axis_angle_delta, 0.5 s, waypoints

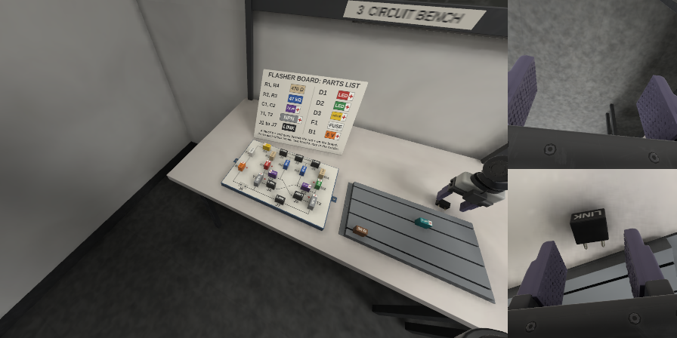R 188 -767 29, 0 -1 -100, -92 -40 0, 55. L 526 452 263, 0 0 -100, 64 -77 0, 94. Base. Head -25 52. Camera 228 -32 553, 56 -26 -79, -42 -91 0

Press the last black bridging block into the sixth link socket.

right position: 0.0 0.0 -3.4; rotation: 0.87 -0.04 -0.49 0.3; gripper: 4.7
left position: -0.1 0.0 0.1
base: 0.0 0.0 0.0
head: 0.4 0.2
